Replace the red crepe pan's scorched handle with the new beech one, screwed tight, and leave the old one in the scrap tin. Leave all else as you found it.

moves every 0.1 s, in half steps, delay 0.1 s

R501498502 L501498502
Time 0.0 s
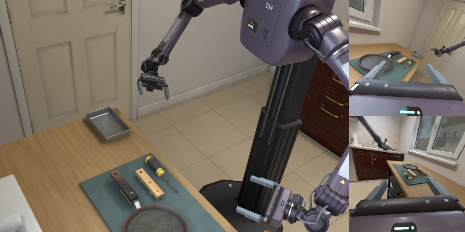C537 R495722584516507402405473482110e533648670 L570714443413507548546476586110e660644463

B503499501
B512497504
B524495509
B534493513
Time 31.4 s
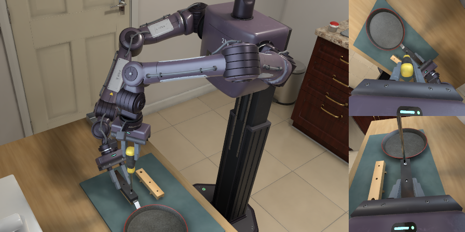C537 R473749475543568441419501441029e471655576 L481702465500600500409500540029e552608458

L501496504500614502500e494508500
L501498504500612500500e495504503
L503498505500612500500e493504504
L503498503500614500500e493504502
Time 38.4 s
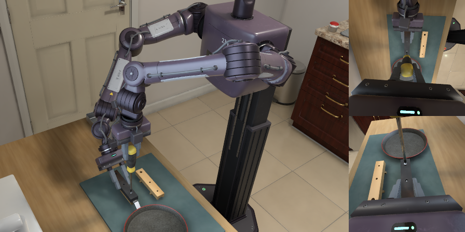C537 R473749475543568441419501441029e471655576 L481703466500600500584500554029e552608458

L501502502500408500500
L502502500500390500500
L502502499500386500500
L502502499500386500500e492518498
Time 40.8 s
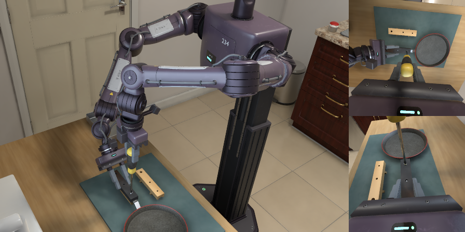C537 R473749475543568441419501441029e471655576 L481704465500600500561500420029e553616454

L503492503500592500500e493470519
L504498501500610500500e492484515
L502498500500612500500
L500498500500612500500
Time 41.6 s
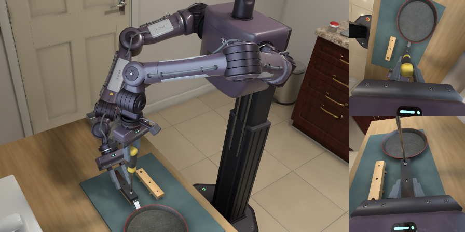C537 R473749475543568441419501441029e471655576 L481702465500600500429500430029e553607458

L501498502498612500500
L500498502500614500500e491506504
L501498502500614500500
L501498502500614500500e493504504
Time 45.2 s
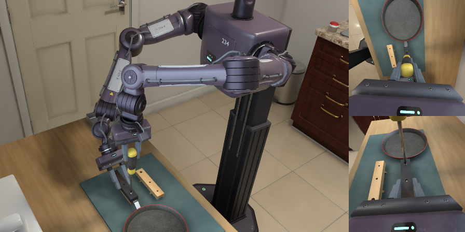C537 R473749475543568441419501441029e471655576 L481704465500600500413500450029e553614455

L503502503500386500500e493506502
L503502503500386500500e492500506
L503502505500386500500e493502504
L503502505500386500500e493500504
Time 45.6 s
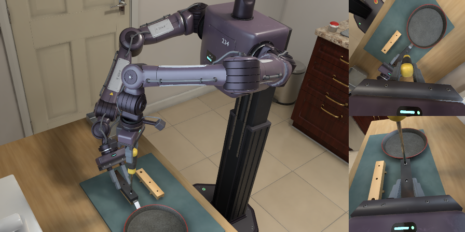C537 R473749475543568441419501441029e471655576 L481704465500600500483500401029e553614455

L503502503500386500500e493502504
L501500502500394500500
L501494502500434500500
L501486502500486500500
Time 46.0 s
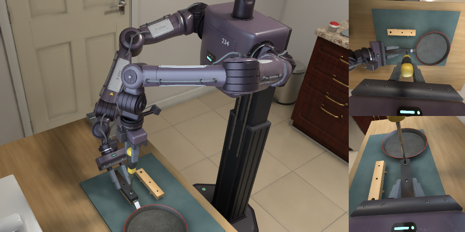C537 R473749475543568441419501441029e471655576 L481704466500600500559500419029e553615454

L504486501500544500500
L503494503500592500500e495480513
L501498502500610500500
L501498502500612500500
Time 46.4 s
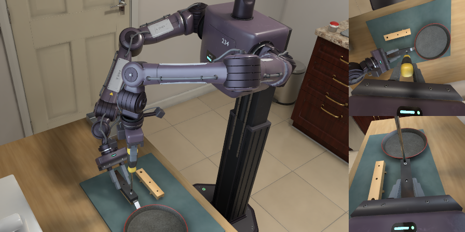C537 R473749475543568441419501441029e471655576 L481702465500600500519500402029e553613455

L502498500500612500500
L502498500500614500500
L500496502500614500500
L500498500500614502500e491492510
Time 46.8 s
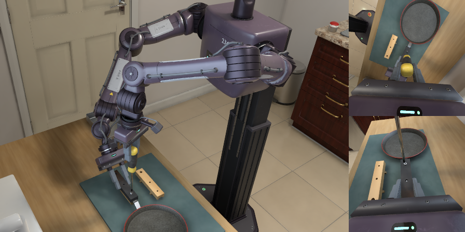C537 R473749475543568441419501441029e471655576 L481702465501600500446501416029e553609458

L500498502500614502500e493504502
L501498502500612500500
L501498502500612500500e490502508
L500498502500614502500e492510500
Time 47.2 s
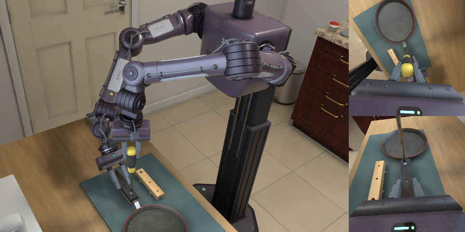C537 R473749475543568441419501441029e471655576 L481702465500600500401501487029e552607459

L501498502500614502500
L501498502500612500500e492502506
L501498504498612500500e491512502
L501498504500614500500
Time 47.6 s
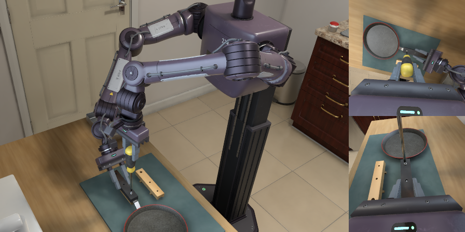C537 R473749475543568441419501441029e471655576 L481702465500600500434500575029e552607459

L503498505500614500500e493502504
L503498503500614500500e494508499
L503498503500612500500
L503498503500612500500e493502504
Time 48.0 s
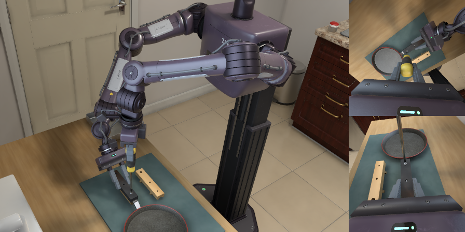C537 R473749475543568441419501441029e471655576 L481702465500600500516500599029e552607459

L503498505500614500500e494510499
L503498503500606500500
L503498503500564500500e493502504
L503498503500522500500
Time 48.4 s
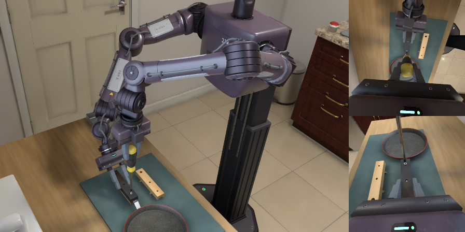C537 R473749475543568441419501441029e471655576 L481702466500600500582500558029e552606459

hold
hold
L501506502
L501514502500492500500
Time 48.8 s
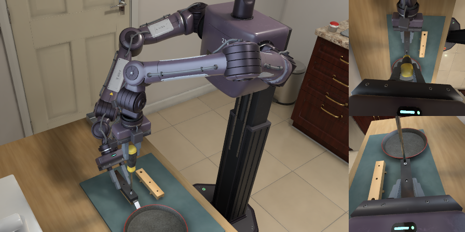C537 R473749475543568441419501441029e471655576 L481702466500600500584500554029e553607458

L501510502500452500500
L501502502500408500500
L500502500500390500500
L500502500500386500500
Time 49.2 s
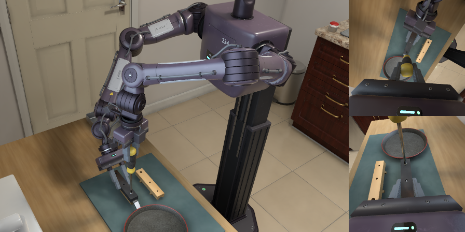C537 R473749475543568441419501441029e471655576 L481704466500600500550500586029e552610457

L502502500500384500500e496524493
L502502499500386502500e496510499
L504502499500386500500e495504503
L502502500500384500500e493504504
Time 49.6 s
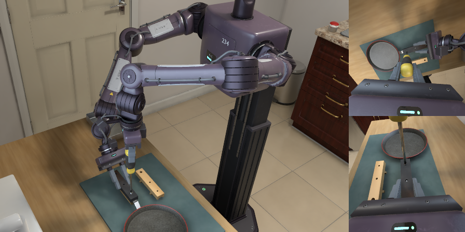C537 R473749475543568441419501441029e471655576 L480704465500600500467500594029e552614455

L502502500500384500500e493502504
L504502501500386500500e493504502
L504502501500386500500e493502504
L504502501500386500500
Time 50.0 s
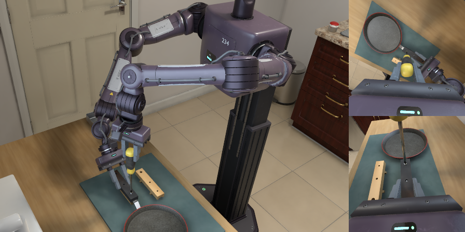C537 R473749475543568441419501441029e471655576 L481704465500600500410500544029e552614455

L504502501500386500500e493506502
L504502501500384500500e493502504
L503502503500384500500e493502504
L503502503500386500500e495500505
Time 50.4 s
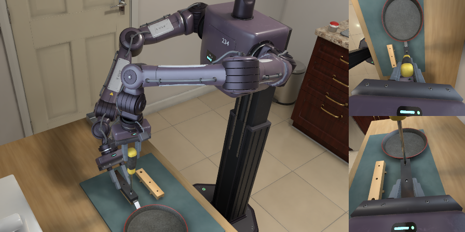C537 R474749475543568441419501441029e471655576 L481703465500600500413500450029e552614455

L503502503500386500500e493506502
L503502503500386500500e493506502
L503502503500384500500e493506502
L503502503500384500500e493502504
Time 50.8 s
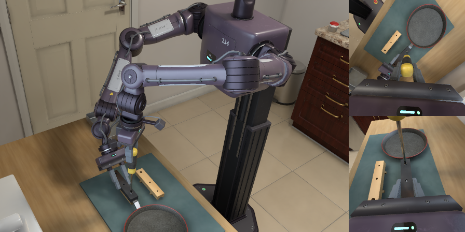C537 R473749475543568441419501441029e471655576 L481703465500600500482500402029e553614455

L503502503500386500500e493506502
L501500502500394500500
L501494502502432500500e496506501
L502486500502484500500
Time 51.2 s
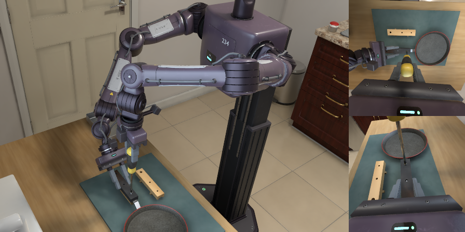C537 R473749475543568441419501441029e471655576 L481703466500600500558500419029e552615454

L503486503500546500500e494476515
L503492503500592500500e493470519
L501496502500610502500e492482515
L502498500500612502500
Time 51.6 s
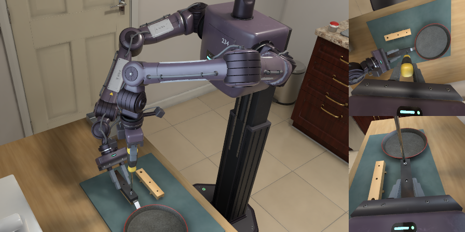C537 R473749475543568441419501441029e471655576 L481702465500600501519501402029e553610456

L502498500498612500500
L500498500498612500500
L500498500500612500500e492498508
L501498502500614500500e493506502
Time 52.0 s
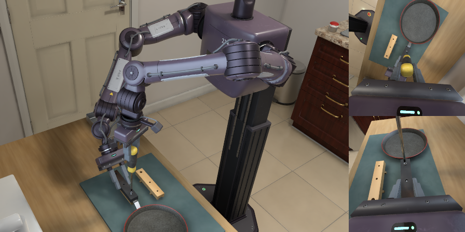C537 R473749475543568441419501441029e471655576 L481702465500600500446500416029e553607459

L501498502500614500500e491506504
L500498502500612500500e491506504
L500498502500612502500
L501498502500614502500e493506502
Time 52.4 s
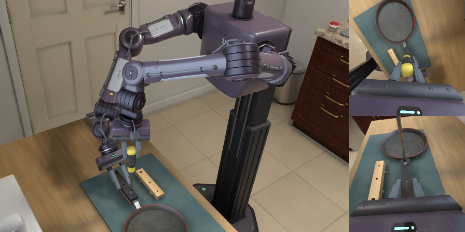C537 R473749475543568441419501441029e471655576 L481702465500600500400500498029e552607459

L501498504500614500500
L501500502500612500500e490504506
L501498502500614500500e492508500
L501498502500612500500
